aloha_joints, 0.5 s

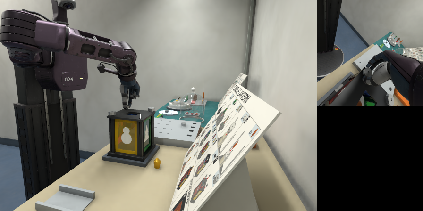R joints 99 31 -103 101 126 -61 -58, 413 2 136, 0 -6 -100, -45 89 -6, 24, tips 12 21 104, 20 57 105, 5 57 105, -8 34 55, -18 33 50. Torso joints 641. Base. Camera 900 -563 287, -51 84 -20, 85 52 2
[1.735, 0.537, -1.804, 1.763, 2.196, -1.059, -1.006, 0.29, 0.012, 0.021, 0.104, 0.020, 0.057, 0.105, 0.005, 0.057, 0.105, -0.008, 0.034, 0.055, -0.018, 0.033, 0.050, 0.641, 0.000, 0.000, 0.000]

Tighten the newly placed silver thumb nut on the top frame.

[1.880, 0.601, -1.972, 1.962, 1.980, -0.738, -0.450, 0.05, 0.014, 0.034, 0.101, 0.019, 0.051, 0.104, 0.005, 0.050, 0.103, -0.008, 0.034, 0.053, -0.018, 0.033, 0.048, 0.641, 0.000, 0.000, 0.000]
